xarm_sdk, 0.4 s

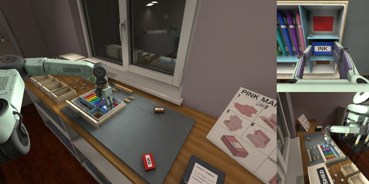R 659 109 59, 0 0 -100, -1 -100 0, 62. Base. Camera 290 -427 563, 67 51 -54, 61 -79 0
arm.set_servo_cartesian([659.5, 108.9, 59.3, 179.8, 0.1, -0.4])
arm.set_gripper_position(436)
base.move(0.0, 0.0, 0.0)

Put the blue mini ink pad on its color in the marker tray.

arm.set_servo_cartesian([659.4, 108.8, 58.8, 179.8, 0.0, -0.4])
arm.set_gripper_position(542)
base.move(0.1, -0.1, 0.0)
